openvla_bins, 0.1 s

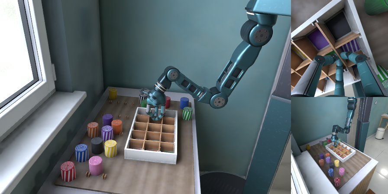R 51 104 1215, -3 87 48, 92 -16 35, 0, tips 0 -6 151, 10 6 151, -5 3 151. Base. Camera 707, 3 -89 -46

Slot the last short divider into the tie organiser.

128 128 128 128 128 128 62 128 128 128 128 128 128 128 128 128 128 128 128
